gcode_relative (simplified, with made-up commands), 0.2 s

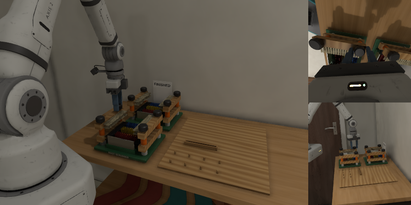R 476 215 127, 0 0 -100, 81 58 0, 40. Camera -41 -498 491, 66 65 -38, 69 -72 -2

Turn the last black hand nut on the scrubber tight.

G91 G1 X0.0 Y0.5 Z-0.2 A-0.3 B-0.4 C23.9 S39.9
